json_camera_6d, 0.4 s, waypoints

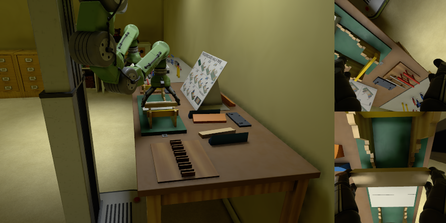R -32 -35 1154, 0 93 36, -99 6 -15, 126, tips 18 -86 139, 18 88 138, -18 87 139, -18 -86 139. L -187 -212 1411, 4 85 53, -76 -32 57, 126, tips 18 96 132, 18 -96 133, -18 -96 132, -18 96 133. Base. Camera 1259, 0 -93 -37
{"right": {"position": [-0.032, -0.035, 1.154], "rotation": [0.159, 0.360, -0.919, -0.987, 0.058, -0.149], "gripper": 0.126, "thumb": [0.018, -0.086, 0.139], "index": [0.018, 0.088, 0.138], "middle": [-0.018, 0.087, 0.139], "ring": [-0.018, -0.086, 0.139]}, "left": {"position": [-0.187, -0.212, 1.411], "rotation": [-0.654, 0.421, -0.629, -0.756, -0.318, 0.573], "gripper": 0.126, "thumb": [0.018, 0.096, 0.132], "index": [0.018, -0.096, 0.133], "middle": [-0.018, -0.096, 0.132], "ring": [-0.018, 0.096, 0.133]}, "base": [0.000, 0.000, 0.000]}

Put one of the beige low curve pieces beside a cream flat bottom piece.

{"right": {"position": [-0.039, -0.021, 1.164], "rotation": [0.158, 0.369, -0.916, -0.987, 0.054, -0.148], "gripper": 0.126, "thumb": [0.018, -0.075, 0.145], "index": [0.018, 0.073, 0.145], "middle": [-0.018, 0.073, 0.145], "ring": [-0.018, -0.075, 0.144]}, "left": {"position": [-0.187, -0.212, 1.411], "rotation": [-0.654, 0.421, -0.629, -0.756, -0.318, 0.573], "gripper": 0.126, "thumb": [0.018, 0.096, 0.132], "index": [0.018, -0.096, 0.133], "middle": [-0.018, -0.096, 0.133], "ring": [-0.018, 0.096, 0.132]}, "base": [0.000, 0.000, 0.000]}
